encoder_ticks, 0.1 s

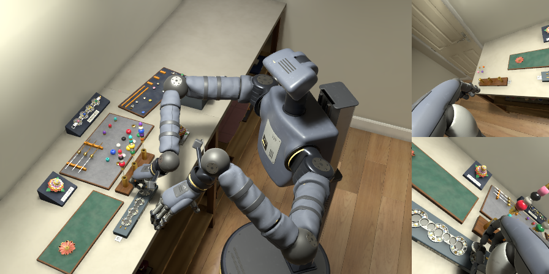R joints 96 16 -109 93 60 -90 119, 581 -77 52, 2 -3 -100, 78 -62 3, 5, tips 18 34 106, 18 64 108, 6 45 65, -10 42 58, -22 41 52. L joints 110 57 -68 98 82 -98 39, 532 301 374, 0 0 -100, -100 0 0, 96, tips 15 12 123, 21 -106 124, 4 -106 125, -13 -107 122, -28 -104 102. Torso joints 660. Base. Camera 676 1072 1420, -20 -69 -69, -96 27 1
3141,2235,804,3111,2733,1020,3404,5,18,34,106,18,64,108,6,45,65,-10,42,58,-22,41,52,3298,2697,1271,3164,2979,929,2488,96,15,12,123,21,-106,124,4,-106,125,-13,-107,122,-28,-104,102,660,0,0,2048

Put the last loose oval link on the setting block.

3128,2231,800,3099,2718,1033,3403,0,18,36,105,19,61,107,6,44,65,-10,41,58,-21,41,53,3298,2698,1271,3165,2979,929,2488,96,15,12,123,21,-106,124,4,-106,125,-13,-107,122,-28,-104,102,660,0,0,2048
